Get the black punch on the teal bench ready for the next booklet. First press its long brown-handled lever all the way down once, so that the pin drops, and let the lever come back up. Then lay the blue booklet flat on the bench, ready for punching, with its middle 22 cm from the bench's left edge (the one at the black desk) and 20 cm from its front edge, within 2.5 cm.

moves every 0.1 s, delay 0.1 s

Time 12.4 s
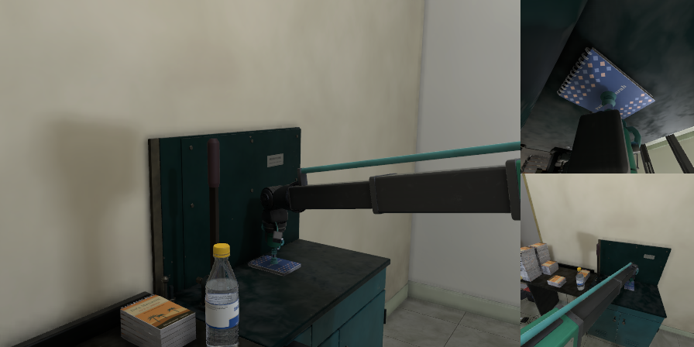C509 R509613559500600500596500529000e523560540

R499482495
R497477491
R496482489
R497489489
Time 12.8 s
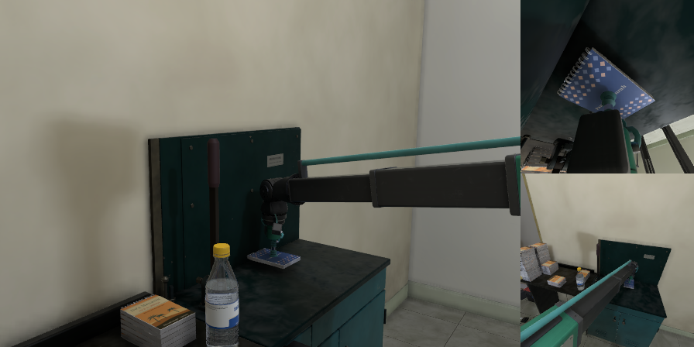C509 R508606557500600500596500529000e523555538

hold
R499498497
hold
hold
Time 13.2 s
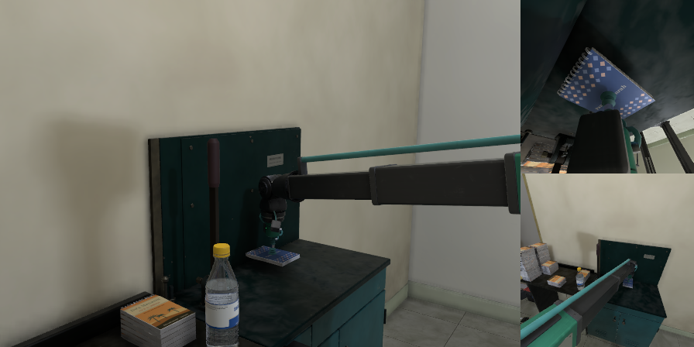C509 R508605555500600500596500529000e522552535

R498499493
R495498484
R492497472
R489497463
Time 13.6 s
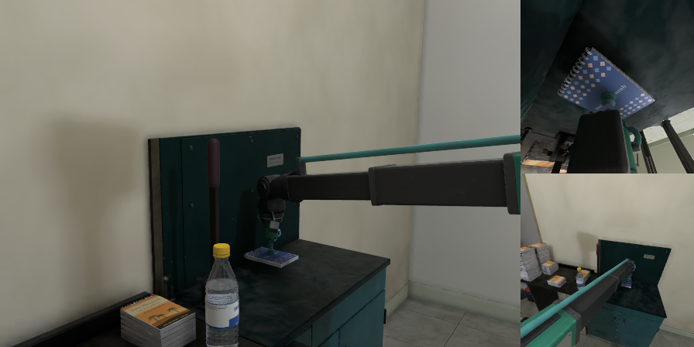C509 R506604550500600500596500529000e521552532

R487499456
R486503455
R486509456
R488514461
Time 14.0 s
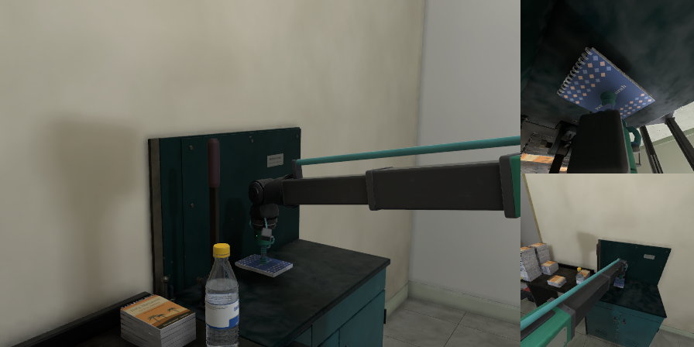C509 R500604532500600500596500529000e517551516

R492518475
R496519487
R499516496
R499511499
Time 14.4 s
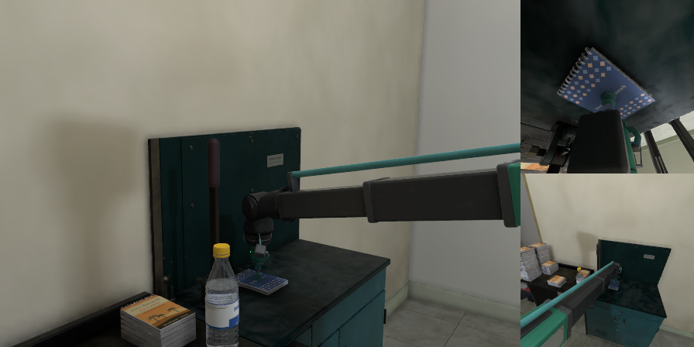C509 R497612523500600500596500529000e514557506

R500505500
R500502500
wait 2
R500502500500500500530
hold
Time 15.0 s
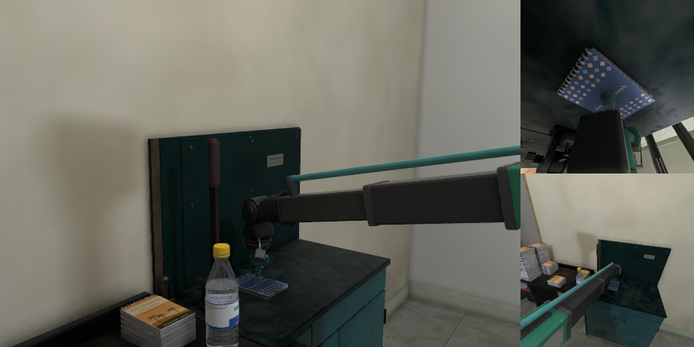C509 R497613523500600500596500529000e514560505

hold
hold
R500501500
hold
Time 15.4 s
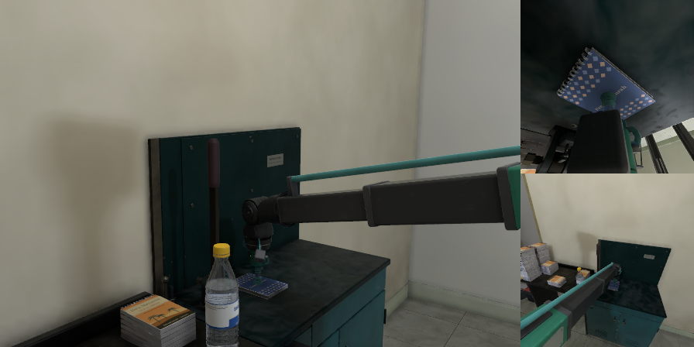C509 R497614523500600500596500529040e514560505

R500497500
R500493500
R502483500
R505470501
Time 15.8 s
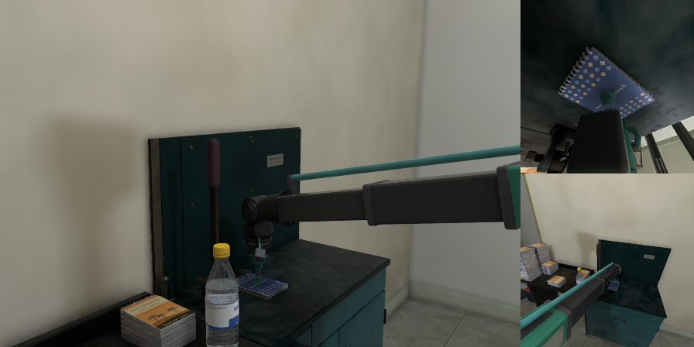C509 R497612523500600500596500529040e514559505

R512459502
R519453503
R522458503
R520471503
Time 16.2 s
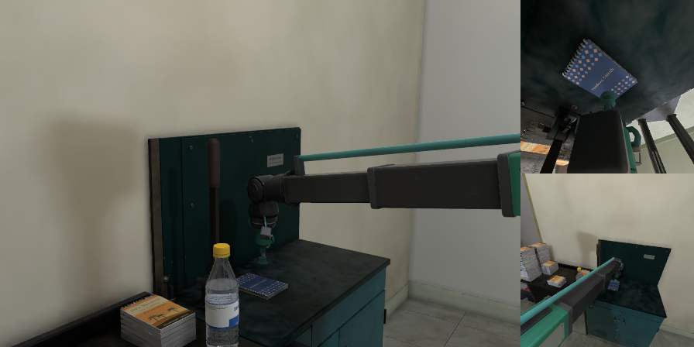C509 R502597523500600500596500529040e519545505

R514484502
R507494501
hold
hold
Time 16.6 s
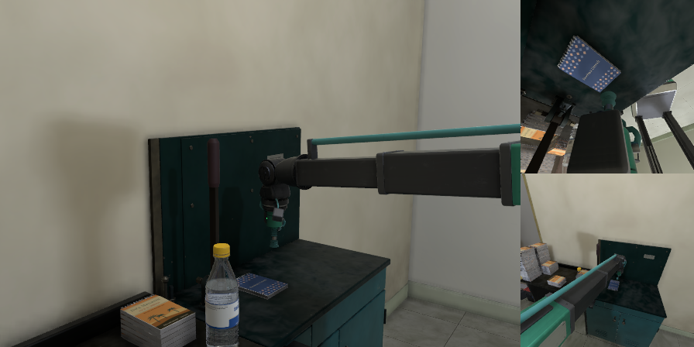C509 R508589524500600500596500529040e524537506

hold
hold
hold
hold
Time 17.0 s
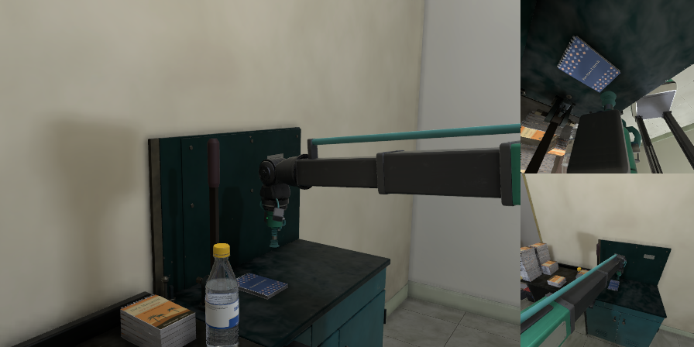C509 R508589524500600500596500529040e524538506

hold
hold
hold
hold
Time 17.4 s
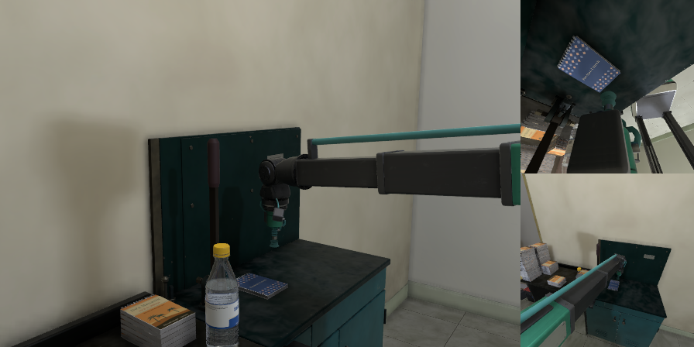C509 R508589524500600500596500529040e524538506

done
